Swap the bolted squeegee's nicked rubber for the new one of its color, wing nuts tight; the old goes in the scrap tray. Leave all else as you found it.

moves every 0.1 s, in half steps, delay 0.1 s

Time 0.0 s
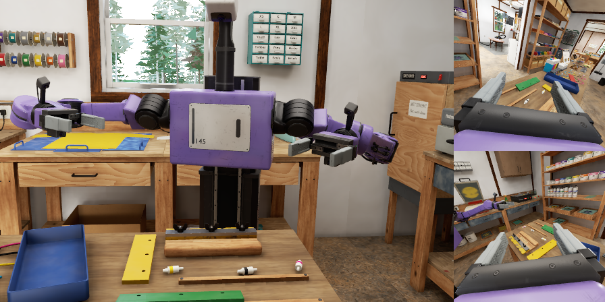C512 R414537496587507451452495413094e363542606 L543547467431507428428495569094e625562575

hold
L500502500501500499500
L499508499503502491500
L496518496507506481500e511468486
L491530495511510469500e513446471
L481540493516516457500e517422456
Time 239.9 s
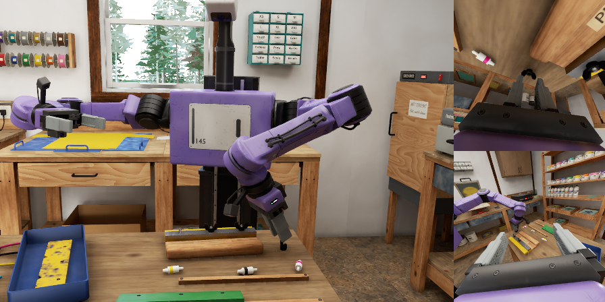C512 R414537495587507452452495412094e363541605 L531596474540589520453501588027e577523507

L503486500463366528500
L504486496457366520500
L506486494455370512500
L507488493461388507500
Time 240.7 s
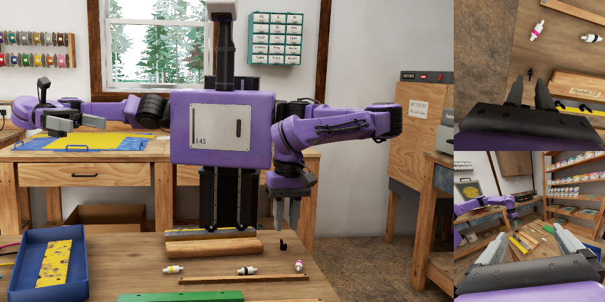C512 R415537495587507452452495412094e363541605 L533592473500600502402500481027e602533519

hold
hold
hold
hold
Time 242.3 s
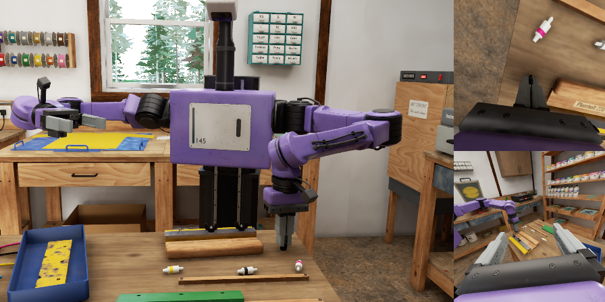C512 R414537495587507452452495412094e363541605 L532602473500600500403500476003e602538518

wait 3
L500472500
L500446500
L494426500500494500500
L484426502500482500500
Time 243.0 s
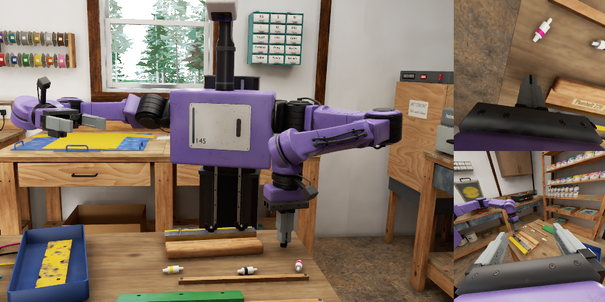C512 R415537495587507452452495412094e363541605 L532598473500600500403500476003e602536519

L458444504501454501500
L428466506501422501500
L398486508500392500500
L380496510500372500500e417522446
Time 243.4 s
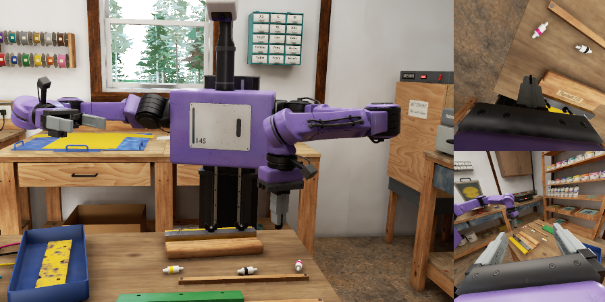C512 R415537495587507452452495412094e363541605 L527588474500600500410500456003e599533516

L372498510500360500500
L367500512500356500500
L367500512499354501500
L366500513499354501500
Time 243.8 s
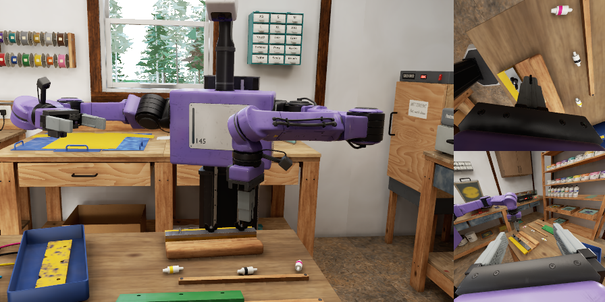C512 R414537495587507452452495412094e363541605 L507588476501600500463501407003e584536508

L366500513499354501500
L370500512499356501500
L383500510499372501500e382554490
L401502508499390501500e390594506
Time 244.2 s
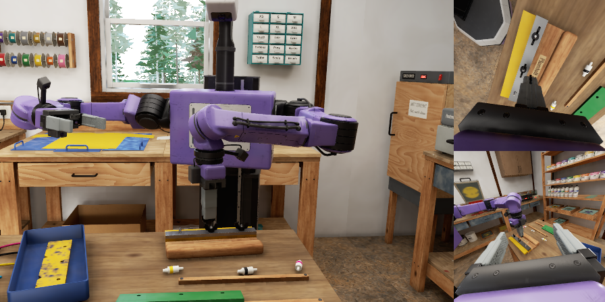C512 R414537495587507452452495412094e363541605 L485588478501600500542500409003e565541503

L431512506500420503500e413602514
L459520505501448501500e441588518
L482520502500472500500
L493514502
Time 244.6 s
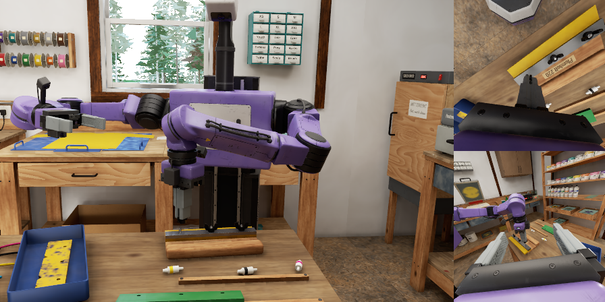C512 R414537495587507452452495412094e363541605 L472589479500600500581500442003e550554504

hold
hold
L500502500
hold
hold
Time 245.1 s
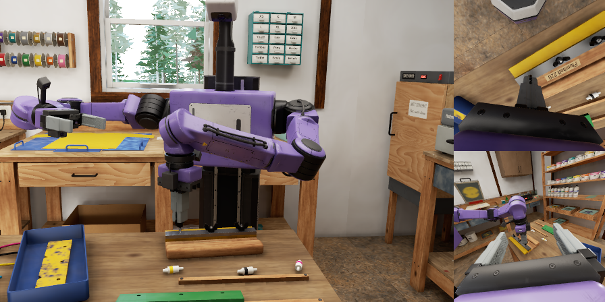C512 R414537495587507452452495412094e363541605 L471591479500600500584500446003e548558505

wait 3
L501500501
L501500501500504500500
L500502503500508500500
L500504503500518500500
L500504500500530500500
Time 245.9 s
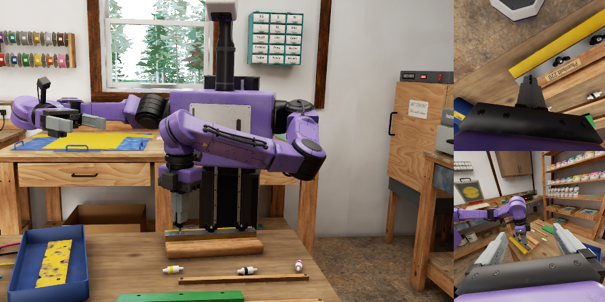C512 R414537495587507452452495412094e363541605 L471591480501600500583500444003e548558505

L500506500500540500500
L500506500500546500500
L500506500500546500500
L500506500500542500500
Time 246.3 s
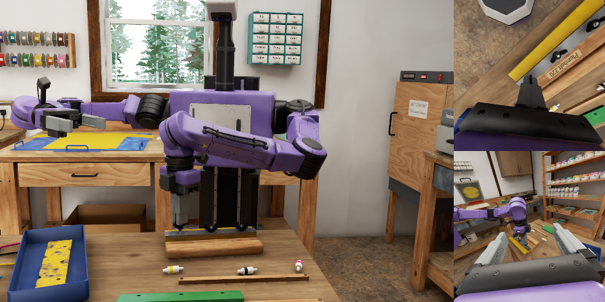C512 R414537495587507452452495412094e363541605 L471592480501600500569500428003e548557505

L500506500501532501500
L500508500
hold
L501508501
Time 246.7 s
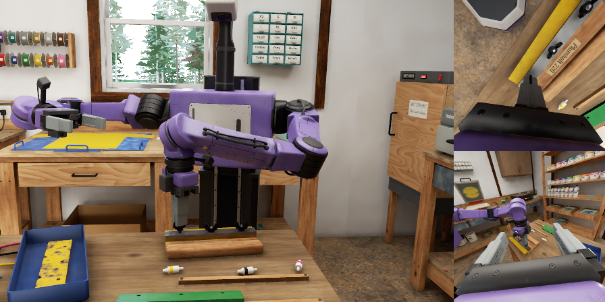C512 R414537495587507452452495412094e363541605 L471593480500600500556500417003e549556504

hold
hold
hold
hold
L500502500500546500500
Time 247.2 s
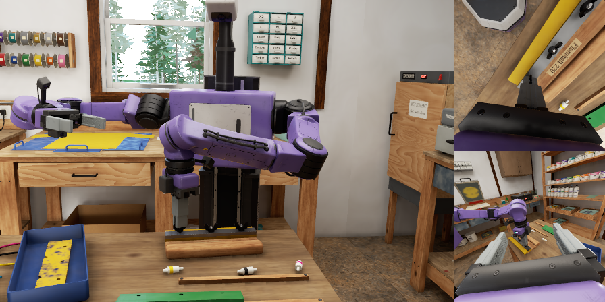C512 R414537495587507452452495412094e363541605 L471594480500600501555500417003e549557505

L501504499500594500500
L501506499499630501500
L501506499499644501500
L501506499499648501500
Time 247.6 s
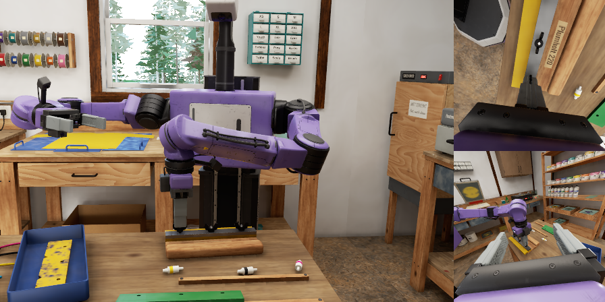C512 R414537495587507452452495412094e363541605 L471594480500600500510500400003e550554504

L501506499500650500500
L501506499500650500500
L500506497500650500500
L500506497500650500500
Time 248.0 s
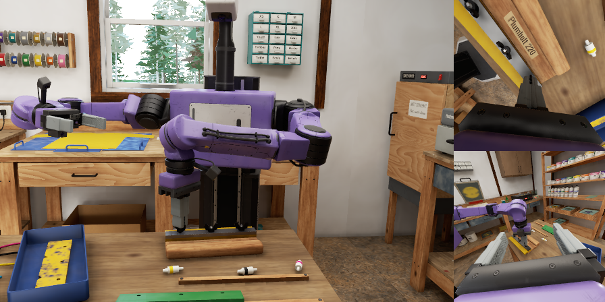C512 R415537495587507452452495412094e363541605 L471594480500600500433500426003e551548503

L500506497500650500500e500474497
L499506499500650500500
L499506499500650500500
L499506499500652500500
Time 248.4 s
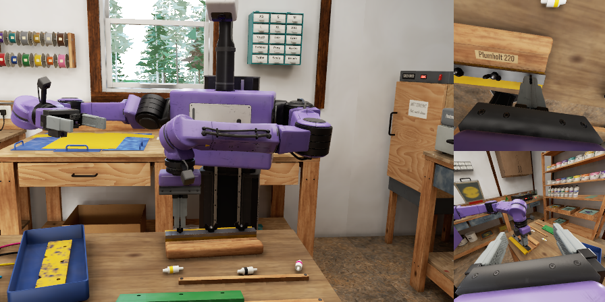C512 R415537495587507452452495412094e363541605 L471594480500600500400500500003e551543502

L499506499500652500500
L499506499500650500500
L499506499500650500500
L499506499500650500500e501482501
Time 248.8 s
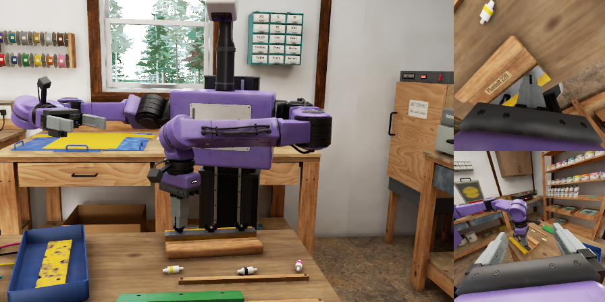C512 R415537495587507452452495412094e363541605 L471594480500600500433500574003e551538502

L499506499500652500500
L499506499500652500500
L500506500500650500500
L500504500500650500500
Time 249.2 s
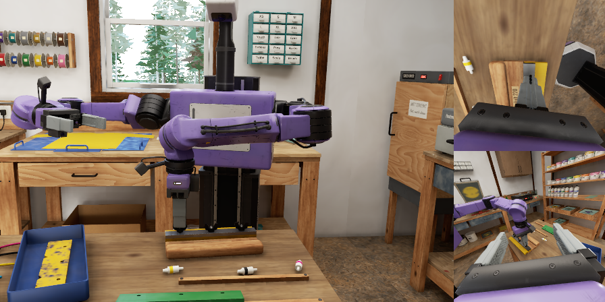C512 R415537495587507452452495412094e363541605 L471594480500600500511500599003e551535502

L500504500500650500500
L500504500500652500500
L500502500500652500500
L500500500500650500500
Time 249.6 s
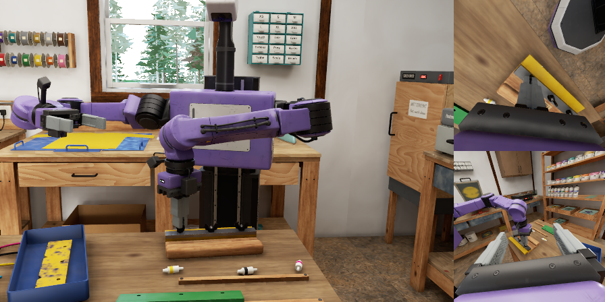C512 R415537495587507452452495412094e363541605 L471594480500600500581500559003e551531503

L500500500500650500500e499488501
L500500500500650500500
L500500500500642500500
L500500500500604500500
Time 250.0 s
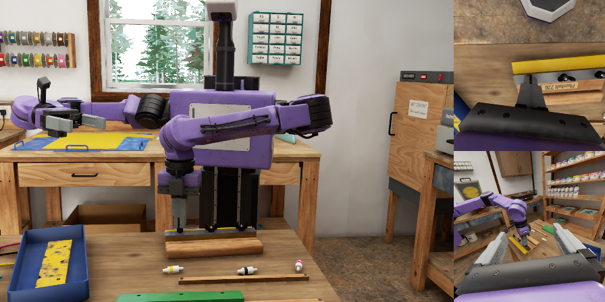C512 R414537495587507452452495412094e363541605 L471594480500600500598500479003e551528503

hold
hold
hold
L500500500500502500500
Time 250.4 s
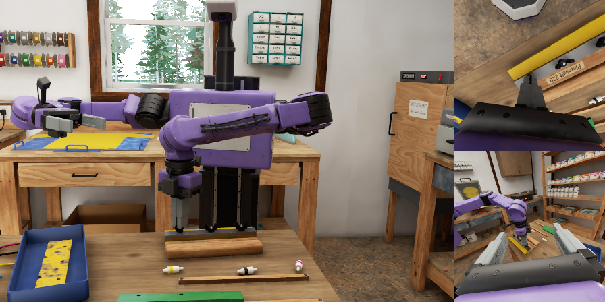C512 R414537495587507452452495412094e363541605 L471594480500600500585500447003e550527503

hold
hold
L499500499500452500540
L499500499500400500500
L499500499500360500500
